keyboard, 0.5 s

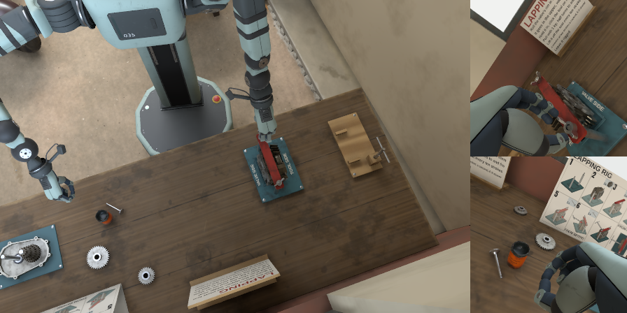R -535 1222 279, 37 93 5, 10 1 -99, 0, tips 14 33 90, 17 42 91, 6 37 57, -8 35 51. L 57 1158 451, 0 100 2, -30 -2 95, 23, tips 12 -22 105, 20 -58 106, 5 -57 105, -8 -34 55. Base. Camera 1335, -2 95 31, 100 2 0

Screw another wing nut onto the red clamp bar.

R> a1 L> a1 f6 q51 x1
